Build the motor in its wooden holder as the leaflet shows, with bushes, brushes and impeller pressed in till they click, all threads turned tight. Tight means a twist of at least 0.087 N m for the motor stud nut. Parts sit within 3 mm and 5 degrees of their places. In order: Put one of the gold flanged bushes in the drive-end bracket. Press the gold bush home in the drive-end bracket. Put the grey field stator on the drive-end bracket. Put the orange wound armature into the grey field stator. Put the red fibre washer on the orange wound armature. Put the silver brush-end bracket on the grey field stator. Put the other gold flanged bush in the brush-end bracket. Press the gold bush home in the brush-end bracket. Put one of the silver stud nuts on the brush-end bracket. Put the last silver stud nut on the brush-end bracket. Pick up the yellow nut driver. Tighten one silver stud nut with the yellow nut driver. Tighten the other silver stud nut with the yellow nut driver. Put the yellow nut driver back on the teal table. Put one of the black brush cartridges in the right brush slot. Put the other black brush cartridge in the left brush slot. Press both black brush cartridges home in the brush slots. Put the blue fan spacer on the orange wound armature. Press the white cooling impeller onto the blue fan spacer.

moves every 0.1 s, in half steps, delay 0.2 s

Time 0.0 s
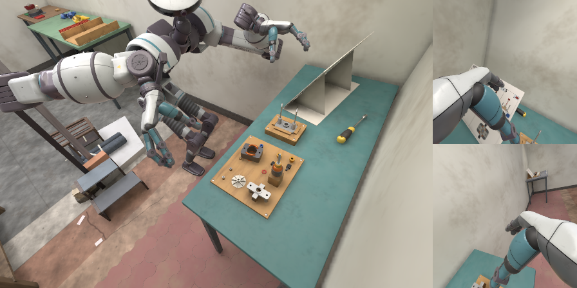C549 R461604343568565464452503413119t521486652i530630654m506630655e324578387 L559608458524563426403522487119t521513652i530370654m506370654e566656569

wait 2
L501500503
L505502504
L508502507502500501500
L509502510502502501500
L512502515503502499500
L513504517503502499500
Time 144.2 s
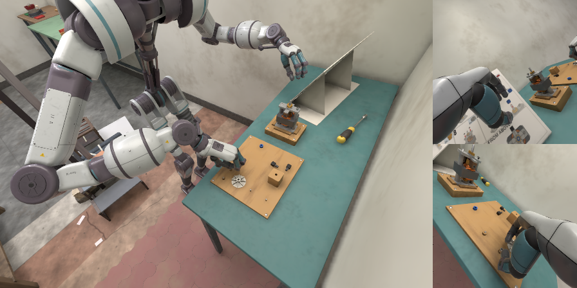C549 R492671363513599496595486472009t524537634i526579635m509555593e352619327 L573642466521579442472562574040t521472653i530411655m506411654e474630590

R501506502500496500500
R501510502500492500500
R500516500500492500500
R499518498500494500500
R498516501500496500500
R500510500
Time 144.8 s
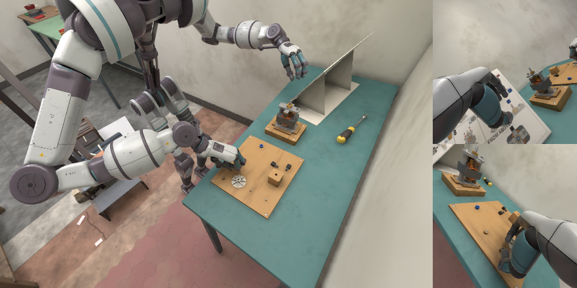C549 R492673363513599497596486476009t524537634i526579635m509555593e351618326 L573642466521579442472562574040t521472653i530411655m506411654e474630590

hold
hold
hold
Rt500504500i500497500
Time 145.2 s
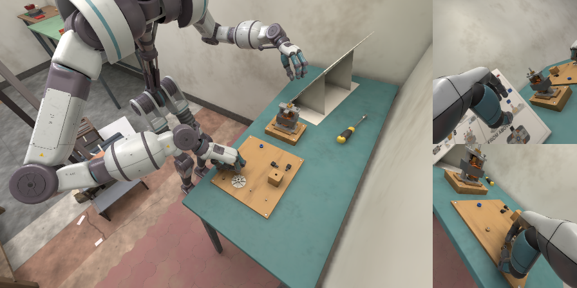C549 R492675363513599497596486478009t524537634i526579635m509555593e351618327 L573642466521579442472562574040t521472653i530411655m506411654e474630590

Rt500505500i501495500
hold
Rt500503500i501495500
Rt500503500i500495500
Ri500495500
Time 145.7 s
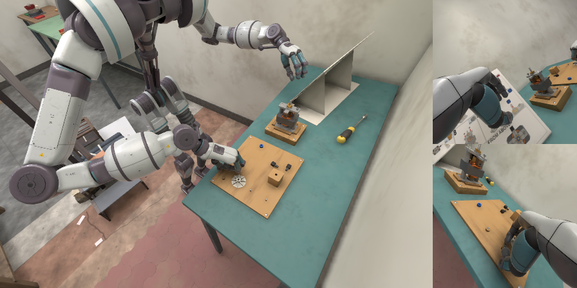C549 R492675363513599497596486478002t524542634i527574635m509555593e351618327 L573642466521579442472562574040t521472653i530411655m506411654e474630590

Rt500504499i500495500
Rt500504499i501495500
Rt500500499i500499500
Rt500502499i500498498m500500499
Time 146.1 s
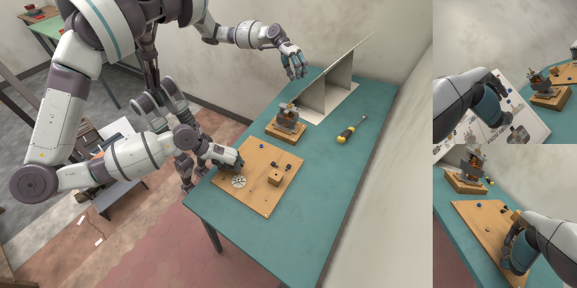C549 R492675363513599497596486478000t524545634i527569636m509555593e351618327 L573642466521579442472562574040t521472653i530411655m506411654e474630590

Rt501503498i501497497m500499496
hold
Rt501504498i501496498m500500496
Rm500500496
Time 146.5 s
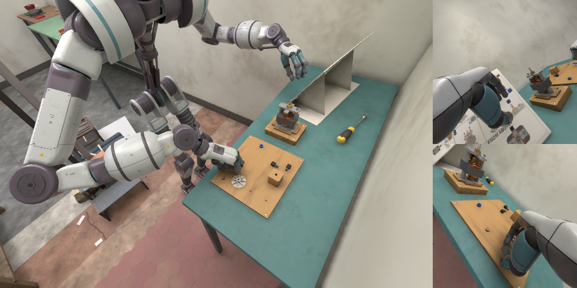C549 R492675363513599497596486478000t524544633i527569635m509554590e351618326 L573642466521579442472562574040t521472653i530411655m506411654e474630590

Rm500500496
Rm500500496
hold
R501498502m500500497
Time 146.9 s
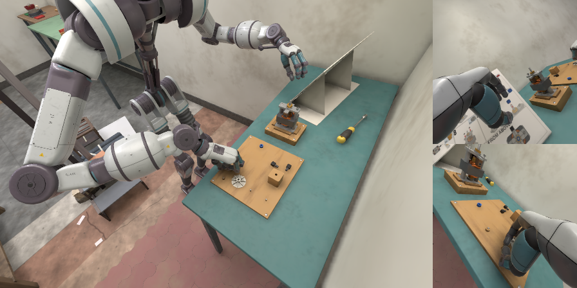C549 R492675363513599497596486478000t524544633i528569635m509554585e351618326 L573642466521579442472562574040t521472653i530411655m506411654e474630590

R501492502
R501482502500498500500m500501498
R503464505499494498500
R511446510496490498500
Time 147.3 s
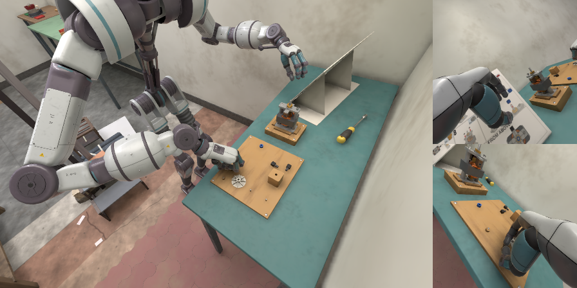C549 R492674363513599497597486478000t524544633i528569635m509554582e351618326 L573642466521579442472561574040t521472653i530411655m506411654e474630590

R524432523494482494500
R535426535489474490500e535488481
R546430549487468487500e548496482
R555436555486464485500
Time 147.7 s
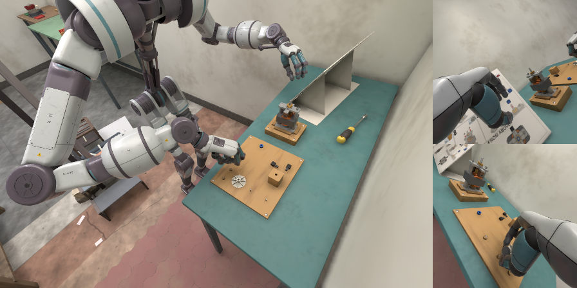C549 R495663366517598495598483488000t524544633i528569635m509555581e356615323 L573642466521579442472562574040t521472653i530411655m506411654e474630590

R562446563485458488500
R567450564485454488500
R571456567488452491500
R572462568491452496500
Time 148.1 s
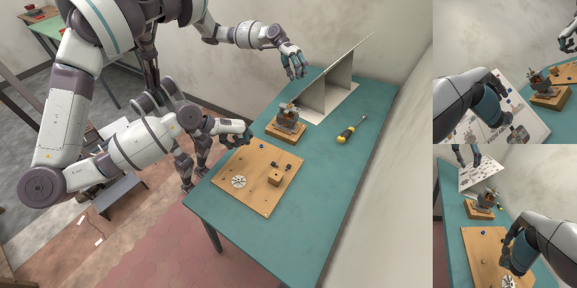C549 R509648379529595490594473520000t524544633i528569635m509555581e370617320 L573642466521579442472561574040t521472653i530411655m506411654e474630590

R575464569491450501500e624478473
R575468569493450504500e634468477
R578472570497452511500e647460483
R581474570500454519500e656456494
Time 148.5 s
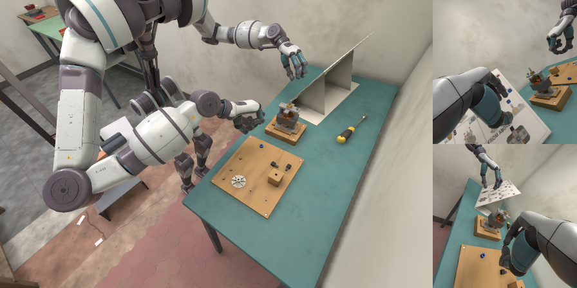C549 R522642392533594492583475549000t524544633i528569635m509555581e394614315 L573642466521579442472561574040t521472653i530411655m506411654e474630590

R584476568502454527500
R584478568503458531500
R580486566504464530500
R571494562504470526500
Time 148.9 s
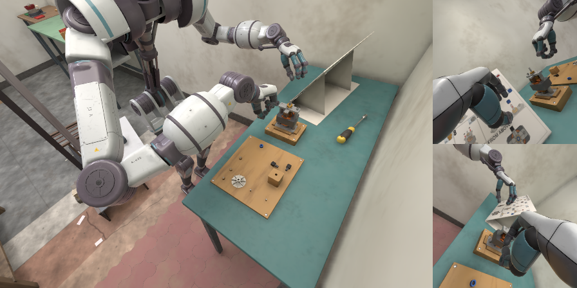C549 R537637406521598500566486574000t525544633i528569635m509555581e427605316 L573641466521579442472561574040t521472653i530411655m506411654e474630590

R553502548504478518500
R537508534502486511500
R519514516500494504500
R509512506
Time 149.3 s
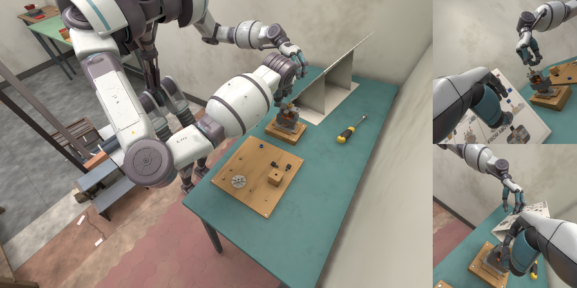C549 R550637419503600504551494586000t524544633i528569635m509555581e448602325 L574642466521579442472561574040t521472653i530411655m506411654e474630590

R501508502500500500500
hold
hold
hold
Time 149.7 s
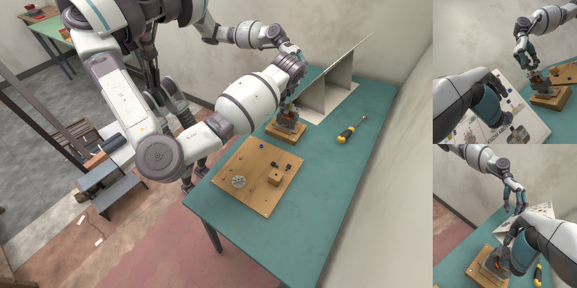C549 R551638420503600504550495586000t525544633i528569635m509555581e450603326 L573642466521579442472561574040t521472653i530411655m506411654e474630590

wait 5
R502502499
R503504501
R503506501
R501506502
